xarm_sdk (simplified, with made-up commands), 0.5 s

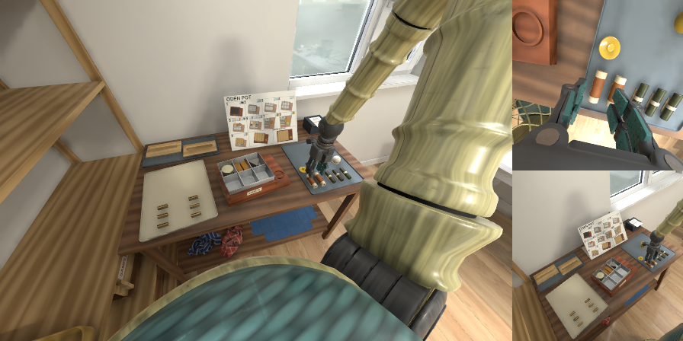R 433 -569 89, 0 0 -100, -28 -96 0, 46. Head -33 46. Camera 118 -44 652, 59 -38 -72, -54 -84 0
arm.set_servo_cartesian([432.9, -568.5, 89.5, 179.7, 0.0, -16.0])
arm.set_gripper_position(348)
head.move(-32.7, 45.7)

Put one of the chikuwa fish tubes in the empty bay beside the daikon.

arm.set_servo_cartesian([431.3, -568.4, 34.8, 180.2, -0.1, -16.0])
arm.set_gripper_position(265)
head.move(-32.5, 45.7)
